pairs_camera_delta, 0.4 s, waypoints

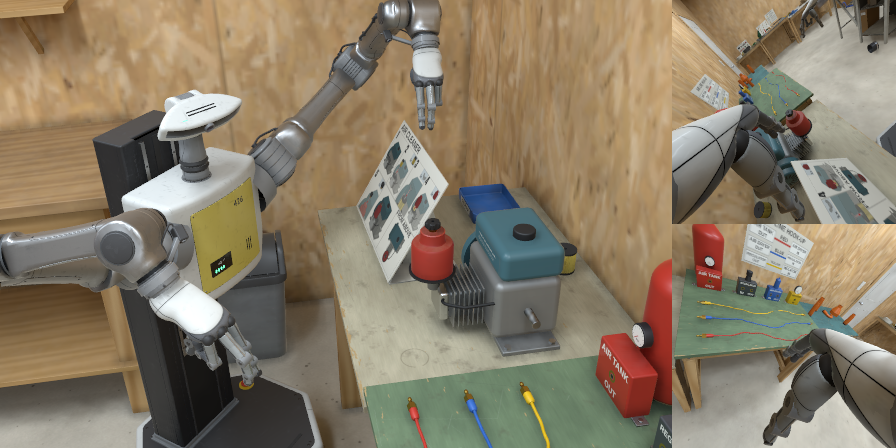R -176 207 1103, 14 80 58, 81 25 -54, 104, tips 9 -10 133, 26 112 135, 7 113 135, -11 43 72. L 203 -259 1685, 5 86 50, -5 -50 87, 104, tips 9 10 133, 26 -112 135, 6 -113 135, -11 -44 71. Base. Camera 1045, -5 -86 -50

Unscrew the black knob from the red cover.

R: position x=+31 y=+12 z=-7 rotation rx=+12.6 ry=+7.1 rz=-3.2 thumb thumb_x=+0 thumb_y=+0 thumb_z=+0 index index_x=+0 index_y=+0 index_z=+0 ring ring_x=+1 ring_y=-1 ring_z=+0 | L: position x=+0 y=+0 z=+0 thumb thumb_x=+0 thumb_y=+0 thumb_z=+0 ring ring_x=+0 ring_y=+0 ring_z=+0 | base forward=+0 left=+0 turn_left=+0.0
